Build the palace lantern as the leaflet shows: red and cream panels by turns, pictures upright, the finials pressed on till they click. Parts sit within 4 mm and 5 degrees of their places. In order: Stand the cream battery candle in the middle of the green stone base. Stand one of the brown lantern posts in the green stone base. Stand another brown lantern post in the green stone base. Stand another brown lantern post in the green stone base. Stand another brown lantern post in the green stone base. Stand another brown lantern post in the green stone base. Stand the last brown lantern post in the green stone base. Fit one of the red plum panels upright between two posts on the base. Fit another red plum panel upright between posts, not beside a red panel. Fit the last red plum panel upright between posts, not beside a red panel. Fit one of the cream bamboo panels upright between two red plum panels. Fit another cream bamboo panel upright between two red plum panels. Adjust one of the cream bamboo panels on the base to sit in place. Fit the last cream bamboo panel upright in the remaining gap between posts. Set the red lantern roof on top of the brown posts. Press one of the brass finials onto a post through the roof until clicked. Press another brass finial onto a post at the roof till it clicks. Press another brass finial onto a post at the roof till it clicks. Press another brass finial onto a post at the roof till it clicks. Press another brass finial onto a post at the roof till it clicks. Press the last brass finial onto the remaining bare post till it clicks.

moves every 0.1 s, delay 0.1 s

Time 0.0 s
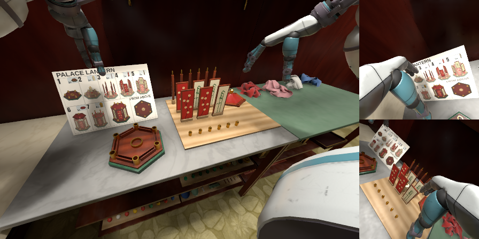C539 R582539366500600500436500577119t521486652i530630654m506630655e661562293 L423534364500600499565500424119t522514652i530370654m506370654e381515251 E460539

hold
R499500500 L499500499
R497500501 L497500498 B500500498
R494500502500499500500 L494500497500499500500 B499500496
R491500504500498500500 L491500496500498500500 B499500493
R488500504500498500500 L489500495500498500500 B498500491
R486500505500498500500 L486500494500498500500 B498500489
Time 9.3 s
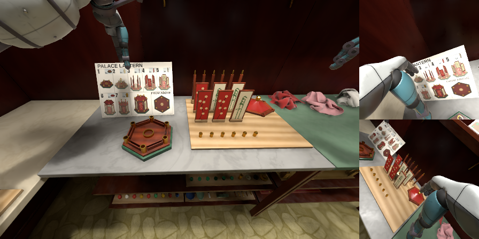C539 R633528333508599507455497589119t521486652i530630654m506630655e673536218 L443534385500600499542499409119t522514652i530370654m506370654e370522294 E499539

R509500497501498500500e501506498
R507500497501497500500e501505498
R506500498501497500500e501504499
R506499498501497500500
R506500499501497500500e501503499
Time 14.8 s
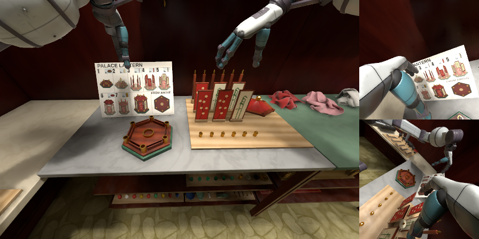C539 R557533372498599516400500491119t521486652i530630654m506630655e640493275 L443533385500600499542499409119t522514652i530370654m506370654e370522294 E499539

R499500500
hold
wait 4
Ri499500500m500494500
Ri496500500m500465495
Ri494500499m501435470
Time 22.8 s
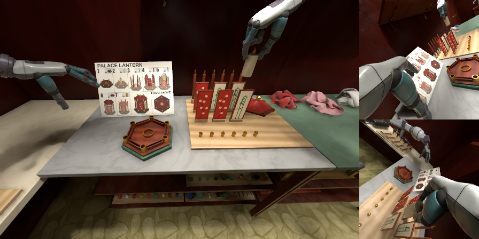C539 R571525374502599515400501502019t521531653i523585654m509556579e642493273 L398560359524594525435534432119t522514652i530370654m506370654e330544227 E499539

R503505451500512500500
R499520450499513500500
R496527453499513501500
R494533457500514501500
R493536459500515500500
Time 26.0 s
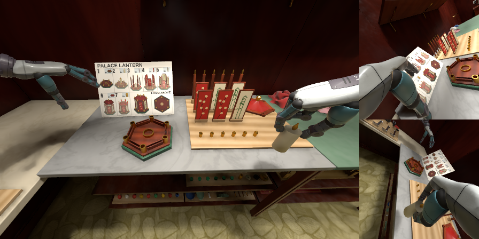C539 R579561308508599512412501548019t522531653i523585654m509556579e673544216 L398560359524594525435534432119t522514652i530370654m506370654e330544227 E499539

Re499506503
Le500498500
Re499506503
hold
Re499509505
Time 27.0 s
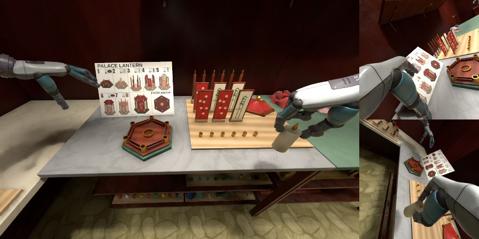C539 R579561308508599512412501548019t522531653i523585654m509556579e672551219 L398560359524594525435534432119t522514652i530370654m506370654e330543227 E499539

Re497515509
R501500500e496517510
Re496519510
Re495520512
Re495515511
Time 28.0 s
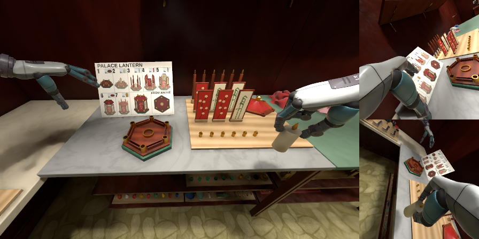C539 R578561308508599512412501547019t522531653i523585654m509556579e669564227 L398560359524594525435534432119t522514652i530370654m506370654e329543227 E499539

R483501506e505460498
R486499504e499491510
R487499505e495513521
R488500506
R487500505
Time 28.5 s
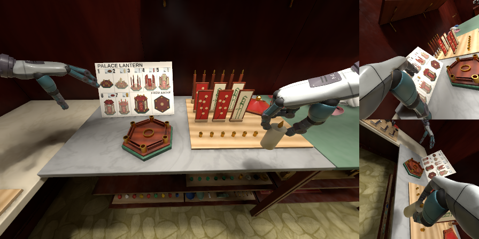C539 R570561311508599512412502547019t522531653i523585654m509556579e670553231 L398560359523594525435534432119t522514652i530370654m506370654e329543227 E499539

R487500504
R487499503
R487499504
R476499508
R461499513
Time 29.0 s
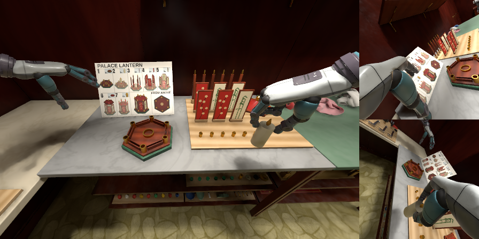C539 R563561313508599512412501548019t522531653i523585654m509556579e666562244 L398560359523594525435534432119t522514652i530370654m506370654e330543227 E499539

R450498517
R446497518
R446496517
R446496517
R447496517
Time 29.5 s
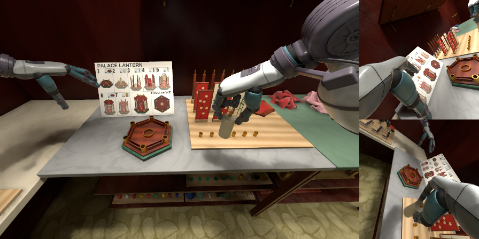C539 R536560322509599512412502548019t522531653i523585654m509556579e645571278 L398560359523594525435534432119t522514652i530370654m506370654e330543227 E499539

R447496517
R447496517
R446497517
R447498517
R447500517
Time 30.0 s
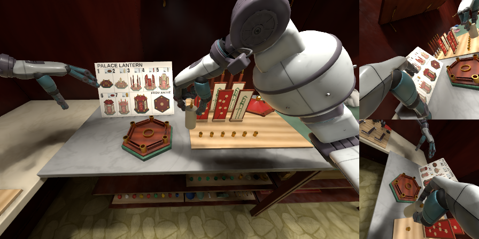C539 R507558332509599512412503548019t522531653i523585654m509556579e619570304 L398560359523594525435534432119t522514652i530370654m506370654e330543227 E499539

R448502518
R448504518
R449510517
R450517516
R457526515
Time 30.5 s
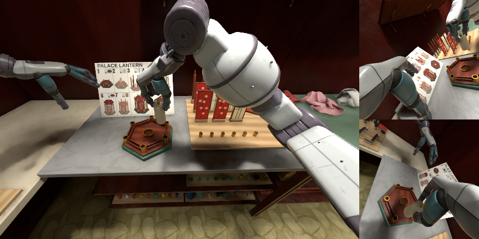C539 R478561341510599512412503548019t522531653i523585654m509556579e593569317 L398560359523594525435534432119t522514652i530370654m506370654e330543227 E499539

R465535513
R478536509
R489529504
R498518502
R500508500
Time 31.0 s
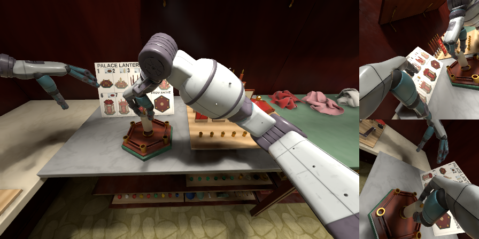C539 R464577345509599512412502547019t522531653i523585654m509556579e581577319 L398560359524594525435534432119t522514652i530370654m506370654e330543227 E499539

R501502500500500501500
hold
hold
hold
R499503500
R498507499
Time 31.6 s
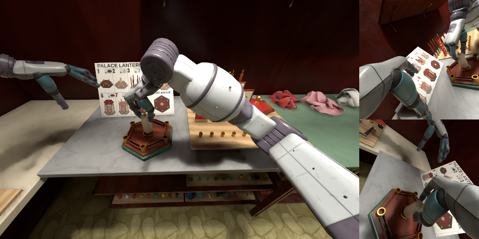C539 R464578346508599513412501547019t522531653i523585654m509556579e582579318 L398560359524594525435534432119t522514652i530370654m506370654e330543227 E499539

R498508499
R499506500
R500505500
R501505500
R500504500
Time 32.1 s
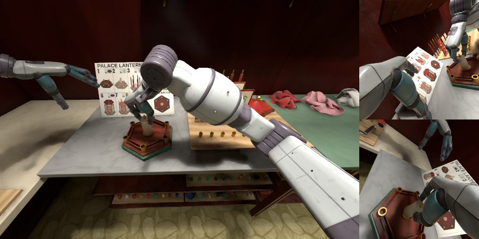C539 R464582345508599512412501547019t522531653i523585654m509556579e582581317 L398560359524594525435534432119t522514652i530370654m506370654e330543227 E499539

R500501500
hold
hold
R500502500
R501504501t501512497i502487497
R501504501499500501500t500504499i500496499
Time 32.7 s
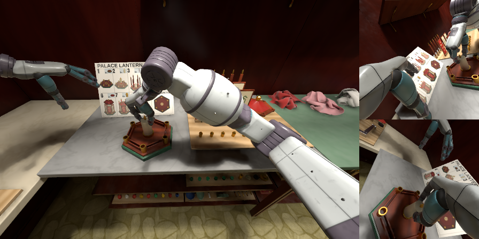C539 R464583345508599513412501547019t522531653i523585654m509556579e582582317 L398560359524594525435534432119t522514652i530370654m506370654e330543227 E499539

R500503500t500499500i500501500
R500502500
Ri500501500
Rt500499500
R500499500i500501500
R500491500t500494500i499505500m500500501e500491503
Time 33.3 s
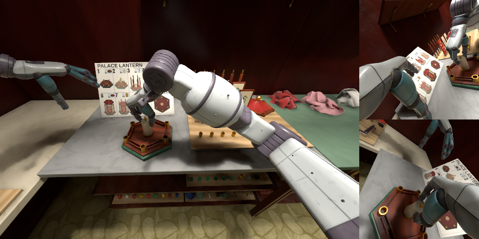C539 R464584346507599512412501547022t521529653i522587654m509556579e583583316 L398560359524594525435534432119t522514652i530370654m506370654e330543227 E499539

R500480500t500500501i500499500m500499514
R500471500t500504500i500496500
R501466501i500496500
R505461507500502500500t500506500i500496500
R511458514499504500500i501496500m500500501
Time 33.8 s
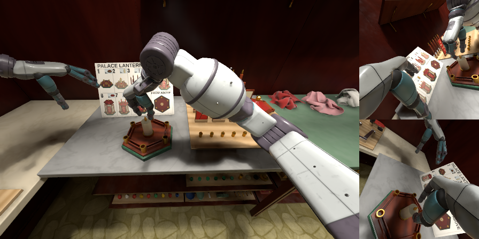C539 R464573346507599512412501547020t521530653i522586655m509554592e581576319 L398560359524594525435534432119t522514652i530370654m506370654e330543227 E499539

R518460522499506501500t500503500i501496500
R523464529499508501500
R527468534499509501500t501509498i501492498m500500497
R528472536499509501500t500501500i500499500m500500501
R529475537499510501500t500504499i500496499m500500499
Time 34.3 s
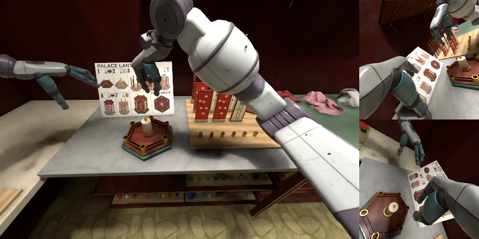C539 R474552359507599509418501558011t522536653i524581654m509554592e583563322 L398560359524594525435534432119t522514652i530370654m506370654e330543227 E499539

R530477537499510501500t499497501i499503501m500500502
R531480537499510501500t500501500i500499500m500500501e513483499
R532482538499510501500t500506499i500495499m500500497
R532485540499510501500t500498500i500501500m500500501
R532486540500510502500m500500501
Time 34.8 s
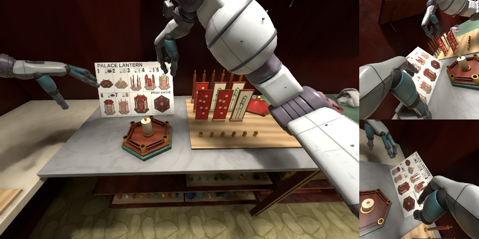C539 R490540379506600504430501572007t522539653i523578654m509554592e589554321 L398560359524594525435534432119t522514652i530370654m506370654e330543227 E499539

R532488541500510501500i499504501
R532488541500510501500
R531491542500510501500
R531496543500510501500
R530503543500511501500e501490500
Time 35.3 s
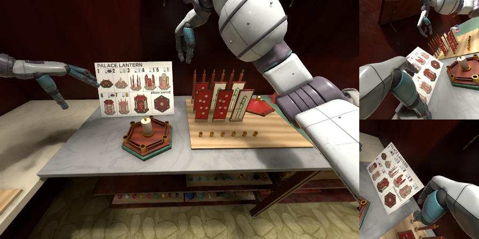C539 R508533401503600501445501583012t521535653i523581655m509554593e591547321 L398560359524594525435534432119t522514652i530370654m506370654e330543227 E499539

R528511542500511501500
R524521537500510501500
R519529530500508501500
R511528519500505500500
R504522509
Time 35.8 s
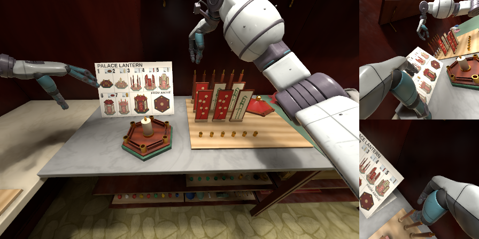C539 R522541421501600498461502592012t521535653i523581655m509554593e590546322 L398560359524594525435534432119t522514652i530370654m506370654e330543227 E499539

R500513502501501500500
hold
R500500500501500500500
hold
R500502500
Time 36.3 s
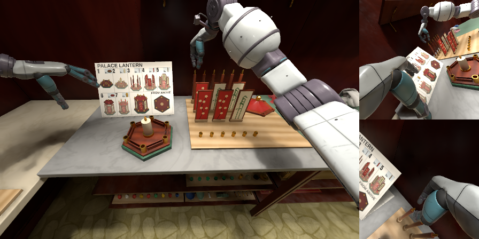C539 R523547424501600498463502593012t521535653i523581655m509554593e590549321 L398560359524594525435534432119t522514652i530370654m506370654e330543227 E499539

R499507500
R498514500
R498522500501500501500
R498526500
R499529500e507515496
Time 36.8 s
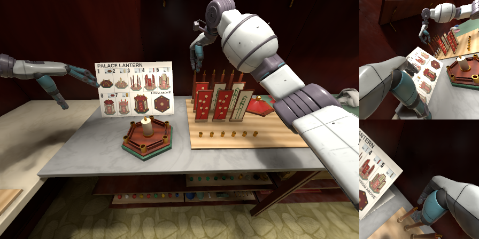C539 R522552424500600499463501593012t521535653i523581655m509554593e592553321 L398560359524594525435534432119t522514652i530370654m506370654e330543227 E499539

R499527500t500501500i500499500
R500522500t500504500i501496500
R500516500
R500508500t500504500i501496500
Rt500503500i500496500
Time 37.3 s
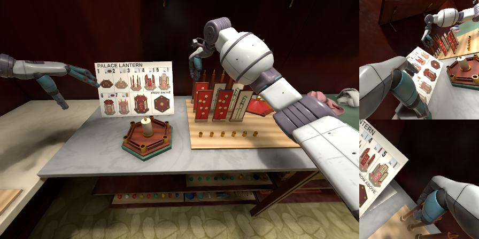C539 R522565424500600500463500593007t522538653i524578655m509554593e594561319 L398560359524594525435534432119t522514652i530370654m506370654e330543227 E499539

Rt500503500i500496500
R500500500t500503500i500496500
Rt500501500i500498500
Rt500506498i501493498m500500497
Rt501512497i502489496m500499496
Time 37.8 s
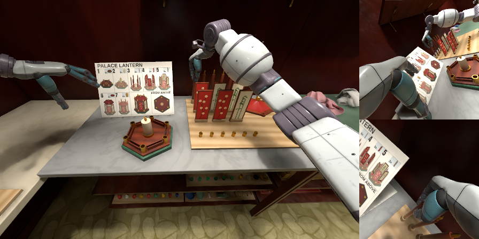C539 R522566424500600500463500593003t522541653i524574655m509554593e594561319 L398560359524594525435534432119t522514652i530370654m506370654e330543227 E499539

Rt501513496i502488495
Rt501514496i502487496m500500496
Rm500500496
R500498500m500500496
R500489500m500500496
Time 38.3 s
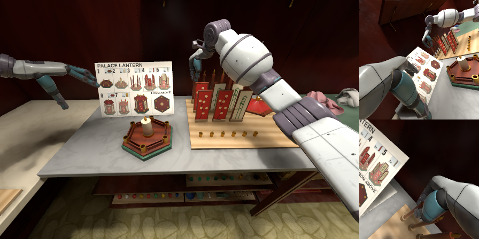C539 R522566424500600499463500593001t521542653i524573655m509554586e594561319 L398560359524594525435534432119t522514652i530370654m506370654e330543227 E499539

R500479500
R500469499m500500496
R499463498
R492458491500499499500m500500497
R484457483500498499500e493476504
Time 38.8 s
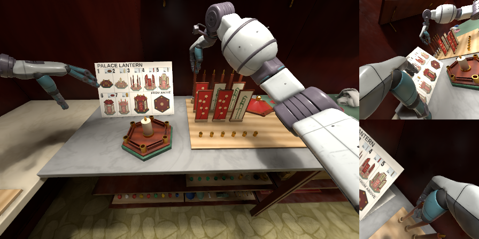C539 R521551423500600499463500593001t521542653i524573655m509554581e592554320 L398560359524594525435534432119t522514652i530370654m506370654e330543227 E499539

R476462473500498500500t502513496m500501498e495481503
R471469466500497500500
R467479461499497500500
R464484460499497500500
R463489459499496500500
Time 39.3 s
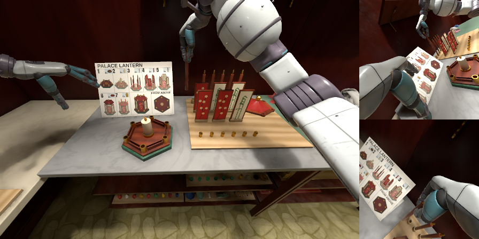C539 R507535406500600500459500591001t521542653i524573655m509555579e589546322 L398560359524594525435534432119t522514652i530370654m506370654e330543227 E499539

R463492458499496500500
R463495458499496500500e489500503
R463496458499496500500e488500503
R463497458499496500500e484499504
R462498458499495500500e482500504
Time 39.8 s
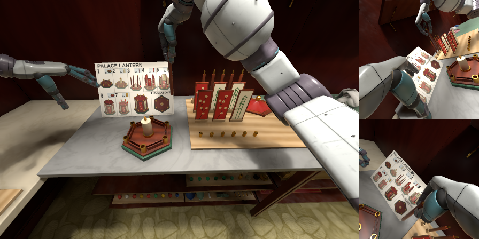C539 R487531383500600500452500588001t521542653i524573655m509555579e583546324 L398560359524594525435534432119t522514652i530370654m506370654e330543227 E499539

R462498457499495500500e487493503
R463498457499495500500e489485503
R463499458499494500500e487489503
R462502458499494501500e485487503
R463506458499495501500e488485502
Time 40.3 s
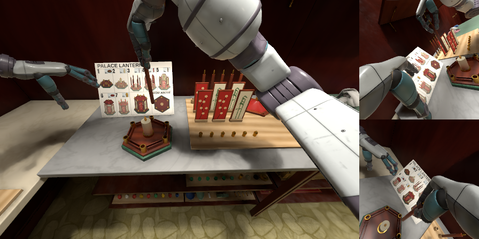C539 R467530360501600500444500583001t521542653i524573655m509555579e575542326 L398560359524594525435534432119t522514652i530370654m506370654e330543227 E499539

R464509458499496500500e486488502
R465516460499495500500e489487501
R467523463499495501500e494484500
R473531469499496501500e498491500
R480536476e496506501
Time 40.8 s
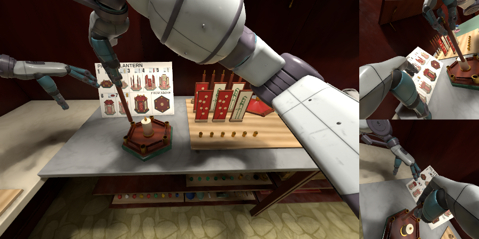C539 R448539339501600500437501578001t521542653i524573655m509555579e569534326 L398560359524594525435534432119t522514652i530370654m506370654e330543227 E499539

R488533487499499501500e497515501
R495526495
R499513499
hold
hold
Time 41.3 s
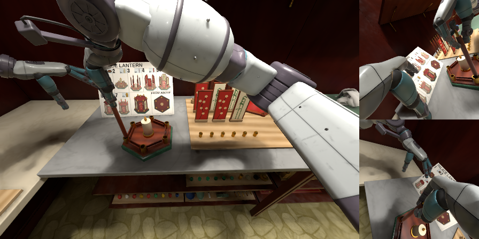C539 R444552334500600499436501577001t521542653i524573655m509555579e568539327 L398560359524594525435534432119t522514652i530370654m506370654e330543227 E499539

R500500500
hold
R498502502
R495504503
R496505502
R498505501
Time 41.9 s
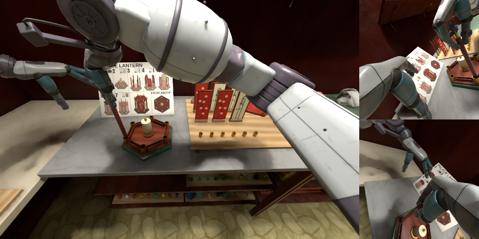C539 R442553334500600499436501577001t521542653i524573655m509555579e567539327 L398560359524594525435534432119t522514652i530370654m506370654e330543227 E499539

R500505500
R501506500
hold
hold
hold
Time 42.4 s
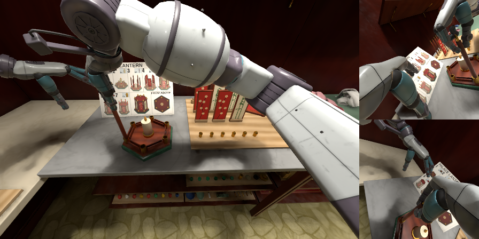C539 R442556335500600499436501577001t521542653i524573655m509555579e567541327 L398560359524594525435534432119t522514652i530370654m506370654e330543227 E499539

R502506498501500501500
R504511497501500502500t503513496m500501500
R504513498501500502500
R502511499501500502500t502509498i501490497
R501508499t500503499i500497499
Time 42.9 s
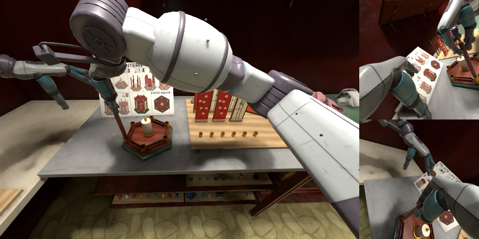C539 R443559334498600500436499577002t522542653i524573655m509556579e570545326 L398560359524594525435534432119t522514652i530370654m506370654e329543227 E499539

R500505500t499500500i500501500m500499500
R500502500t499500500
Rt500499500
Ri500501500
R500498500
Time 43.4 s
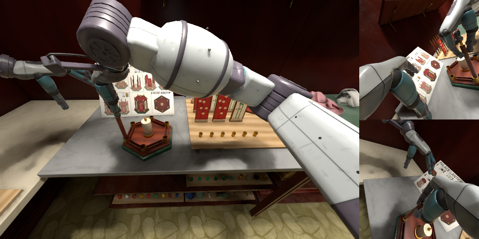C539 R444562334497600501436498577004t521540653i524575655m509555579e571547326 L398560359524594525435534432119t522514652i530370654m506370654e330543227 E499539

R500489500t500496500i499504500
R500479500t500495500i499505500m500501504
R500471500m500499505e497480501
R500466500m500499510e496477501
R501462501m500500506e495475500
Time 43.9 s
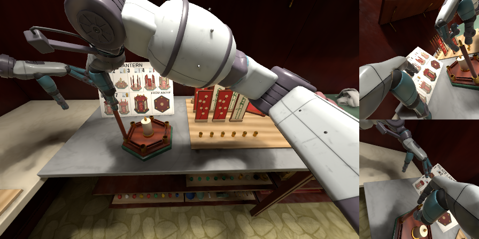C539 R444552334497600501436498577011t521536653i523580655m509554583e570542326 L398560359524594525435534432119t522514652i530370654m506370654e330543227 E499539

R504460504500501500500m500501505e497474499
R513460513500503500500m500500503
R522462522500504500500m499500503
R531472531500503499500m499500503
R537484537
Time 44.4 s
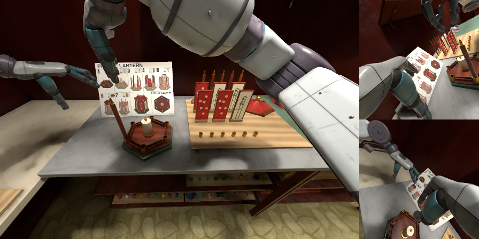C539 R450531341497600501439498579012t521535653i523581655m509554591e571529326 L398560359524594525435534432119t522514652i530370654m506370654e330543227 E499539

R539495539
R540502539
R540507539500502500500e531510493
R539508539500503500500e530507492
R539507538500504500500
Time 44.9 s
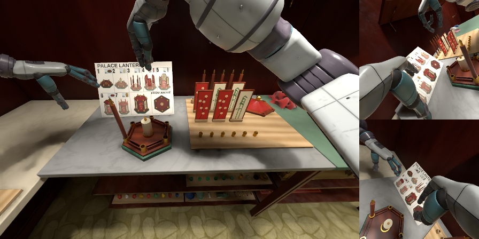C539 R472530362498600500441498581012t521535653i523581655m508554592e586532323 L398560359524594525435534432119t522514652i530370654m506370654e330543227 E499539

R539507538500504499500
R539508539500504499500
R539508539500505500500
R540508538501505500500
R540508538501505499500e515503494
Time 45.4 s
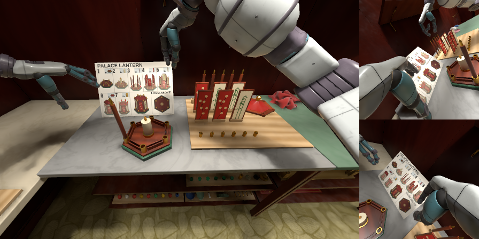C539 R493534383498600499447499585012t521535653i523581655m508554592e598536319 L398560359524594525435534432119t522514652i530370654m506370654e330543227 E499539

R539508538500505499500e515501493
R539508538500505499500
R539509538500505499500
R539510539501505499500
R539510538501504500500
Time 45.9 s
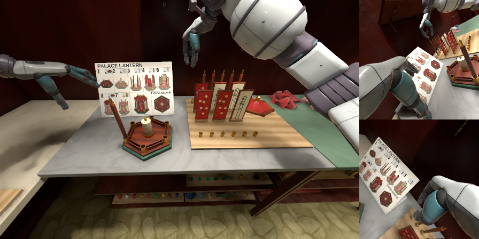C539 R515539404499600499455501589012t521535653i523581655m508554592e604538316 L398560359524594525435534432119t522514652i530370654m506370654e330543227 E499539

R538510537501504500500
R536510535501505499500e502498499
R531510531500504499500
R521509521501503499500
R511510512
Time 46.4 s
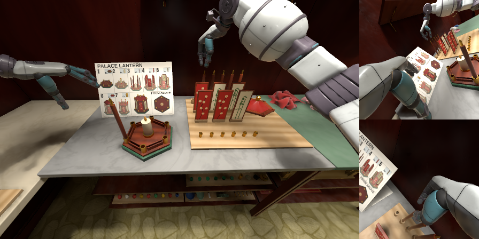C539 R534545422499600498462501592012t521535653i523581655m508554592e605538316 L398560359524594525435534432119t522514652i530370654m506370654e330543227 E499539

R505506505
R501502501
hold
hold
R499507500
